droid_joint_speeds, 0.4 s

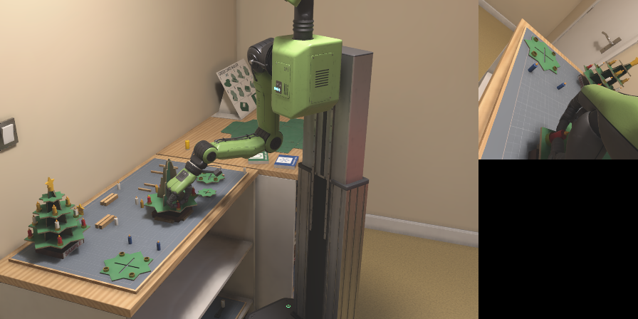R joints -14 9 113 -57 -9, 419 -223 79, 10 -24 -97, 98 17 5, 2, tips 18 34 106, 19 57 108, 6 44 64, -10 42 57. Torso joints 841. Base. Camera 1162 1297 949, -51 -77 -38, -83 56 -1

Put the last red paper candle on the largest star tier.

[0.00, 0.00, 0.00, 0.00, 0.00, 0.87, 0.000, -0.022, 0.005, -0.003, 0.029, -0.002, 0.000, -0.003, 0.005, 0.000, -0.001, 0.003, 0.000, 0.000, 0.000, 0.000]
